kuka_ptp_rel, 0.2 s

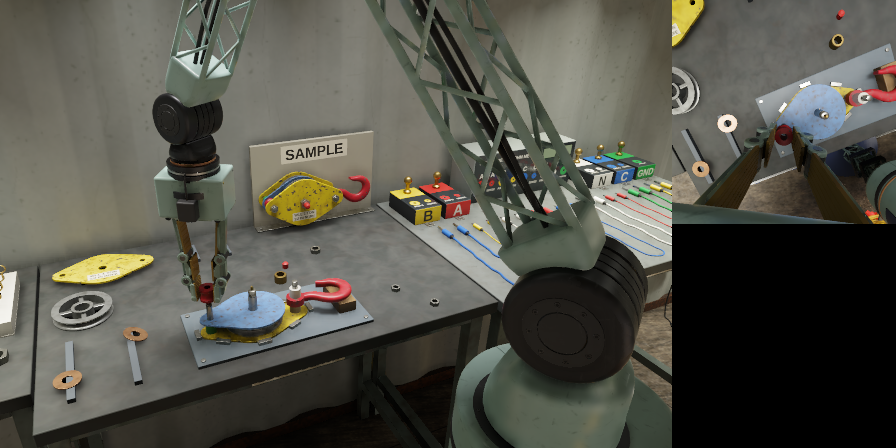R joints 58 32 121 0 27 62, 369 -539 118, 0 0 -100, -87 50 0, 31. Torso joints 147. Camera 520 376 694, -38 -82 -44, -91 42 1

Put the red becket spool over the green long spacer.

PTP_REL {A1 -0.01, A2 1.16, A3 0.30, A4 -0.02, A5 -1.46, A6 0.03}
GRIP(18.1)
